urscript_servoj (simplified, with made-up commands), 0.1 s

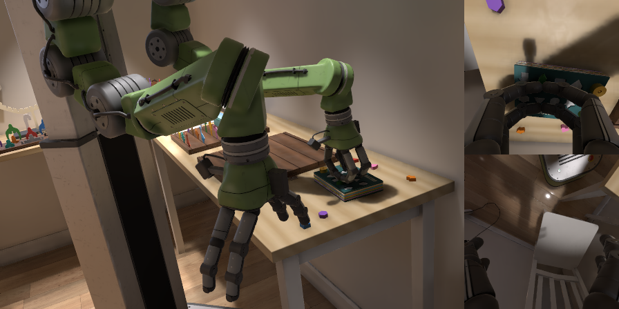R joints 27 -30 85 52 129 136 28, 415 -368 120, 0 0 -100, 29 96 0, 126, tips 19 -94 133, 18 94 134, -18 95 134, -18 -94 134. L joints -14 -21 70 43 30 -108 2, 486 115 15, 8 7 -99, -69 73 0, 0, tips 19 7 131, 18 -6 131, -18 -7 131, -18 6 132. Torso joints 724. Base. Camera 593 -839 454, -36 87 -34, 93 33 -16
right: servoj([0.4712, -0.5309, 1.4851, 0.9113, 2.2449, 2.3817, 0.4965])
right: rq_move(0)
right: set_thumb([0.019, -0.094, 0.133])
right: set_index([0.018, 0.094, 0.134])
right: set_middle([-0.018, 0.095, 0.134])
right: set_ring([-0.018, -0.094, 0.134])
left: servoj([-0.2503, -0.3610, 1.2138, 0.7559, 0.5186, -1.8808, 0.0378])
left: rq_move(255)
left: set_thumb([0.019, 0.007, 0.131])
left: set_index([0.018, -0.006, 0.131])
left: set_middle([-0.018, -0.007, 0.131])
left: set_ring([-0.018, 0.006, 0.132])
set_torso([0.724])
set_base([0.000, 0.000, 0.0000])

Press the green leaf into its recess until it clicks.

right: servoj([0.4696, -0.5267, 1.4832, 0.9080, 2.2443, 2.3817, 0.4979])
right: set_middle([-0.018, 0.094, 0.134])
right: set_ring([-0.018, -0.094, 0.133])
left: servoj([-0.2501, -0.3478, 1.1839, 0.7477, 0.5027, -1.8488, 0.0232])
left: set_thumb([0.019, 0.001, 0.126])
left: set_index([0.018, 0.005, 0.124])
left: set_middle([-0.018, 0.004, 0.124])
left: set_ring([-0.018, -0.005, 0.124])
set_base([0.000, 0.000, -0.0001])
